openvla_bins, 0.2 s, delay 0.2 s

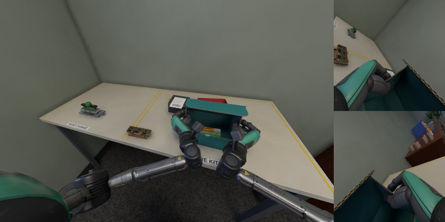R 301 44 467, 11 -52 85, 98 -6 -17, 1, tips 17 36 124, 18 53 125, 6 52 125, -12 52 120, -27 49 110. L 92 6 525, 49 -47 73, 86 35 -36, 0, tips 15 -41 124, 17 -54 126, 4 -53 125, -12 -57 120, -28 -50 109. Base. Head 19 30. Camera 1287, -5 -79 -62

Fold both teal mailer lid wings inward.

128 128 127 128 128 128 46 127 121 129 128 137 128 128 138 128 128 134 129 127 140 128 128 128 128 128 128 128 0 127 128 128 128 125 130 128 128 128 128 128 128 128 128 128 128 128 128 128 128
